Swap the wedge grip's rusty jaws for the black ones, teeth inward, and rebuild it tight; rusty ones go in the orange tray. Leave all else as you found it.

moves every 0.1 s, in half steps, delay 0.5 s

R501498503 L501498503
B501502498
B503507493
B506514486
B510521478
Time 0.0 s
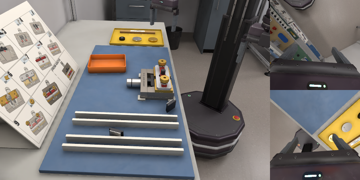C535 R534582489500600500426500567110e585529565 L602582399500600500574500433110e656528472

B514528471
B516534465
B519540460
B522545455
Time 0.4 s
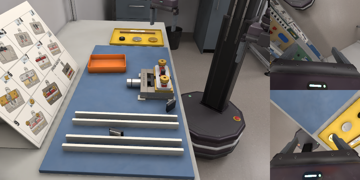C535 R534582489500600500427500569110e587529563 L600582397500600500573500431110e656528469

B524549450
B526552445
B529555441
B530558439
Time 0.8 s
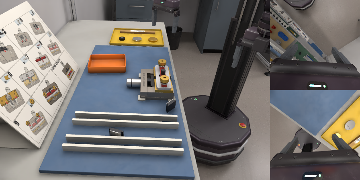C535 R536582484500600500435500576110e596529552 L592582386500600500565500424110e654528451

B531560438
B531561437
R502500501 B531561436
B531560436
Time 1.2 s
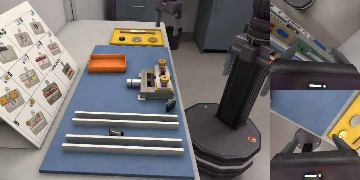C535 R538582477500600500449500586110e608529534 L576582371500600500551500414110e648528425

L501498503 B531559438
B529558440
B527555443
B526551447
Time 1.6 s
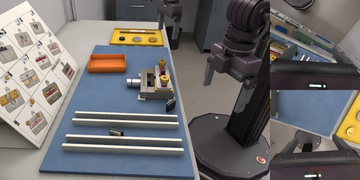C535 R538582468500600500467500594110e618529510 L554582356500600500534500406110e636528395

B524547451
B521542456
B518537462
B515531468
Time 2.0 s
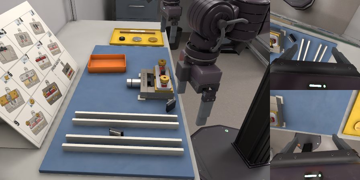C535 R536582460500600500485500599110e623529487 L531582347500600500515500401110e619528370

B511525474
B508518481
B505512488
B502505495
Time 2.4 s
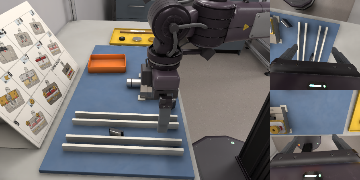C535 R534582455500600500497500600110e624529472 L515582343500600500503500400110e607528357

hold
hold
L504498506500518500460
L503498508500538500460
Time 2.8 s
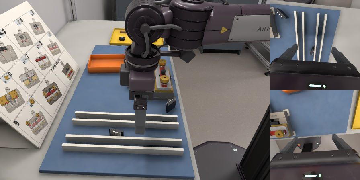C535 R533582452500600500505500600110e623529462 L506582342500600500495500400110e597528348

L505498509499562502460
L507498509499582502500
L510496513500596500460
L509496515501604498460
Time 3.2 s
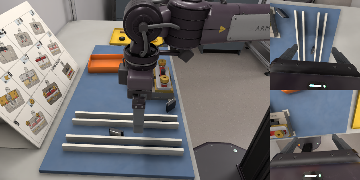C535 R533582452500600500505500600110e623529461 L506582343500600500489500401110e596528347

L508496517500606500472
L508498517500606500500
L507498514500606500500
L508496512500608500500
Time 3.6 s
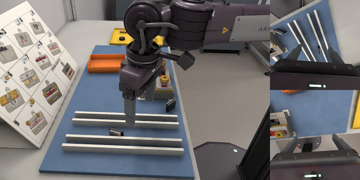C535 R533582452500600500505500600110e623529461 L507582345500600500435500424070e597528348

L510496513500608500500
L509496515500606500500
L507496514500602500500
L507496514500594500500
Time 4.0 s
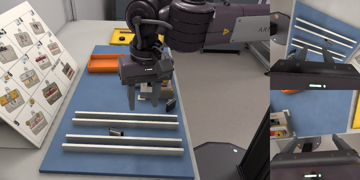C535 R533582452500600500505500600110e623529461 L508582348500600500401500487042e596528349

L509498515500576500500e491498507
L510496517500554500500e503500508
L518494534500528500500e515502515
L527492555e522504525
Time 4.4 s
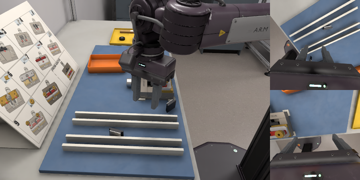C535 R533582452500600500505500600110e623529461 L510581351499600500430500572042e592527351

L538488579e530504532
L544486597e536504533
L547486605e543504521
L548488603e540504508
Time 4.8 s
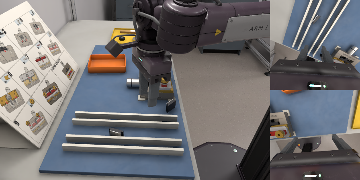C535 R533582452500600500505500600110e623529461 L512580356499600500467500594042e593527354

L544494590501500498500e526502500
L535504571e510502496
L521516544e498502490
L511522520
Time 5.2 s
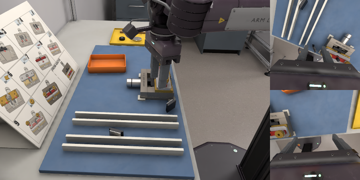C535 R533582452500600500505500600110e623529461 L522578376499600500467500594042e603528360

L504514506
hold
hold
hold
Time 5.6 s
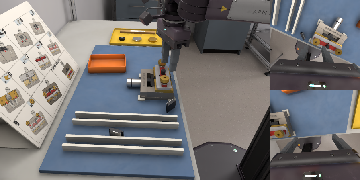C535 R533582452500600500505500600110e623529461 L529579392500600500467500594042e607528359

L503498499
hold
hold
L503498499
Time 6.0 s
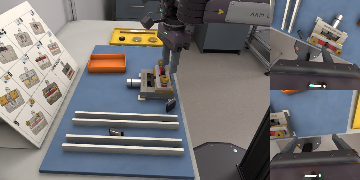C535 R533582452500600500505500600110e623529461 L530581393500600500467500594042e606528357

hold
L503498499
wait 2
L494512493499498502500
L486526487
L486534487500498500500
L492538492
L498530495
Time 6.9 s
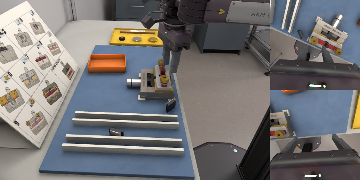C535 R533582452500600500505500600110e623529461 L530580393500600500467500594042e606528358

L503520497500500500460
L503508499500500500460
L502500501500500500460
L502498501
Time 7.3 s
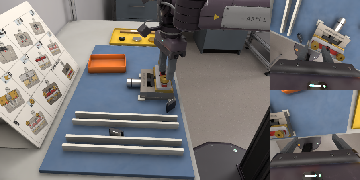C535 R533582452500600500505500600110e623529461 L527588391500600500465500594042e602528351

hold
L503500499502500501468
hold
hold
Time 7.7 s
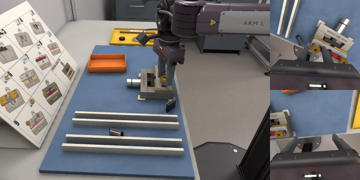C535 R533582452500600500505500600110e623529461 L527591391500600500465500594042e601528349

L503498497500494500500
L503498499500466500500
L503498499500436500500
L503498499500410500500
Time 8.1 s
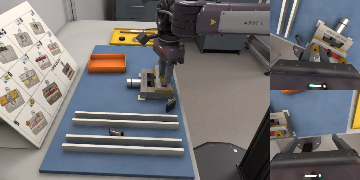C535 R533582452500600500505500600110e623529461 L527591391500600500465500594027e601528349

L503498499500392500500
L503498499500384500500
L503498499500384500500
L503498499500384500500
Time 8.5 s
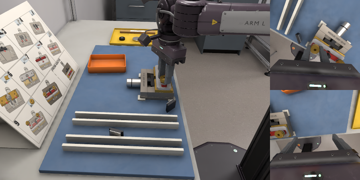C535 R533582452500600500505500600110e623529461 L527591391500600500443500582027e602529349

L503498499500384500500
L501498498500386500500
L501498498500386500500
L501498498499386502500
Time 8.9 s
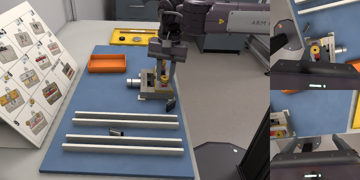C535 R533582452500600500505500600110e623529461 L527591391500600500400500509027e606529349

L501498498499386502500
L501498498499386502500
L501498498499384502500
L501498498499384502500
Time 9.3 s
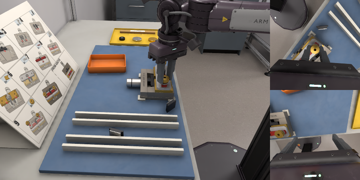C535 R533582452500600500505500600110e623529461 L527591391500600500423500436027e607529350

L501498498499386502500
L501498498499386502500
L501498498499386502500
L502498496499386502500
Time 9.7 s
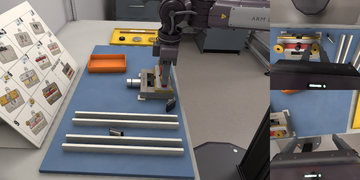C535 R533582452500600500505500600110e623529461 L527590391500600500512500401027e607529351

L502498496499384502500
L502498496499384502500
L502498496499386502500e491496522
L502498496501386503500e498500504
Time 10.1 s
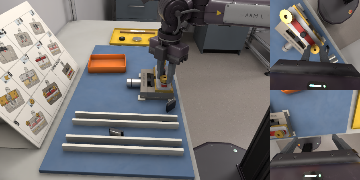C535 R533582452500600500505500600110e623529461 L527590391500600500579500438027e605529354

L502498496499388502500e500502500
L502498496499402502500e500500500
L503498497499422502511e501500498
L503498497499456502500
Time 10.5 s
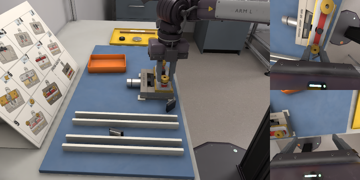C535 R533582452500600500505500600110e623529461 L527590391500600500594500533027e601527361

hold
hold
hold
hold
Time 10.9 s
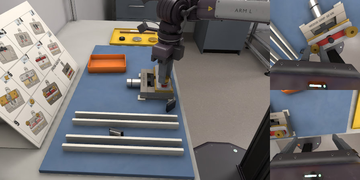C535 R533582452500600500505500600110e623529461 L527590391500600500546500589027e601527360

L500500500500504500500
L500500500500520500500
L502498501500542500500
L503498499500576500500
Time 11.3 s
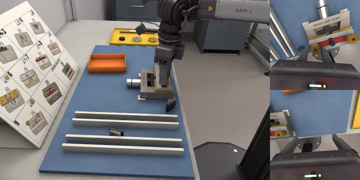C535 R533582452500600500505500600110e623529461 L527590391500600500541500591038e601527360

L503498497500604500500
L503498499500612500500
L503498499500614500500
L501498498500614500500
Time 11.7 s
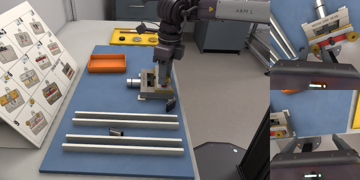C535 R533582452500600500505500600110e623529461 L527590391500600500551501586038e601527360

L501500498501614498500
L502500501501614498500
L502498501500614500500
L503498499500614500500
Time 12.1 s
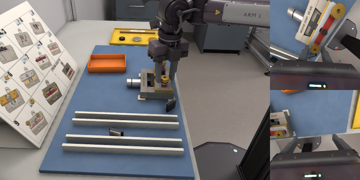C535 R533582452500600500505500600110e623529461 L527590391500600499597501525038e604529354

L503498499500614500500
L503500499501614498500
L503500499501614498500
L502498501500614500500
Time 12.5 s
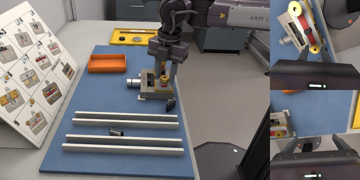C535 R533582452500600500505500600110e623529461 L527590391500600499573500432038e607529350

L502498501500614500500
L501498498500614500500
L503500499500614500500
L502500501500616500500
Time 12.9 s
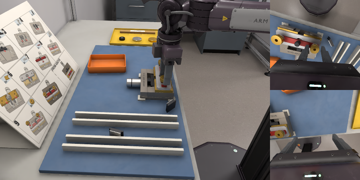C535 R533582452500600500505500600110e623529461 L527590391500600499493499400038e607529349

L500498500501616498500e470496505
L501498498501614498500
L502498501500614500500
L502498501500614500500
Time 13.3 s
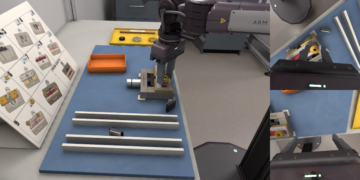C535 R533582452500600500505500600110e623529461 L527590391499600500418499443038e606529349

L503498499498614499500
L503500499498614499500e474496495
L503500499500614500500e493500501
L504498500501614498500e497500503
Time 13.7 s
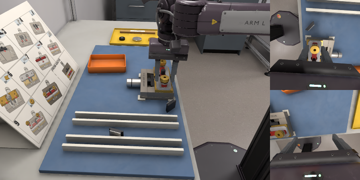C535 R533582452500600500505500600110e623529461 L527590391499600500404499529038e600528349

L503498499500614500500e496498500
L502498501500614500500e498500499
L503498499500614500500e496500500
L503498499500616500500e492498499
